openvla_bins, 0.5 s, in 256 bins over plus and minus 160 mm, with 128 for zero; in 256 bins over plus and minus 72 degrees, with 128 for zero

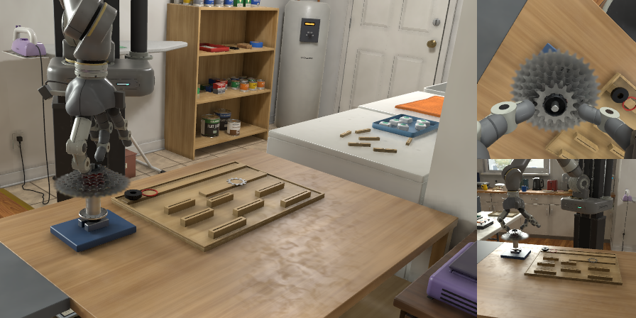R -294 8 1059, -8 94 32, 12 -31 94, 55, tips 0 -40 164, 30 119 162, 0 38 165, -30 124 157. Base. Camera 529, 7 -94 -32

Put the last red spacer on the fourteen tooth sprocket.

153 110 181 130 106 120 78 128 127 129 128 128 128 128 127 128 128 129 128 128 128 128
